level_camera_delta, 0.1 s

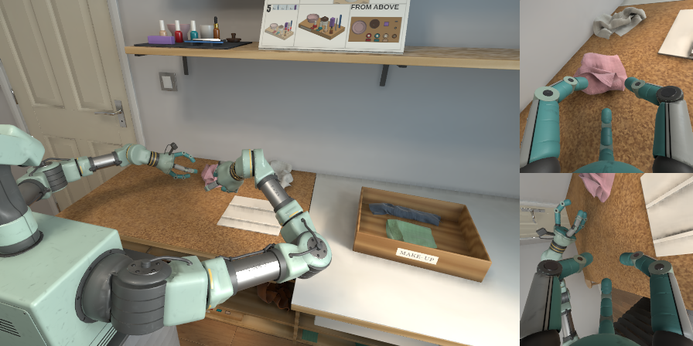R -144 497 845, -54 61 58, 8 72 -69, 46, tips 0 -31 147, 27 16 147, -27 16 147. L -292 573 1094, 78 47 40, 53 -18 -83, 61, tips 0 39 146, 33 -20 147, -34 -19 147. Base. Camera 666, 0 47 88, 100 -1 0

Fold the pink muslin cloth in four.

R507498489501504505501t500500500i500500500m500500500 L511514514501501499501t500500500i500500500m499500500 B500500500
